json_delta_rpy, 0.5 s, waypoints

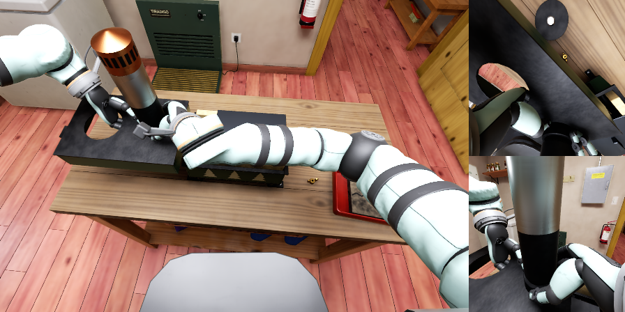R 434 168 219, 14 70 -70, 99 -12 8, 52, tips 12 10 105, 20 76 108, 7 73 105. L 455 209 208, -16 -94 -29, 34 -33 88, 0, tips 6 -41 100, 18 -45 105, 7 -50 108. Base. Camera 121 3 600, 52 -1 -85, -1 -100 0

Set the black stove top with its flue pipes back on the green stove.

{"right": {"position": {"x": -0.7, "y": 5.8, "z": 1.6}, "rotation": {"roll": 0.1, "pitch": 0.2, "yaw": -0.2}, "grip": 0.46, "thumb": {"thumb_x": 4.0, "thumb_y": 28.9, "thumb_z": -6.2}, "index": {"index_x": -0.7, "index_y": -5.2, "index_z": 0.6}, "middle": {"middle_x": -1.3, "middle_y": -18.1, "middle_z": -3.8}}, "left": {"position": {"x": -1.7, "y": 6.9, "z": 5.3}, "rotation": {"roll": 0.9, "pitch": 0.0, "yaw": 0.0}, "grip": 0.01, "thumb": {"thumb_x": 10.4, "thumb_y": -21.3, "thumb_z": -12.8}, "index": {"index_x": -1.9, "index_y": 17.1, "index_z": -8.5}, "middle": {"middle_x": -3.7, "middle_y": 23.2, "middle_z": -13.7}}, "base": {"forward": 0.0, "left": -0.1, "turn_left": 0.0}}
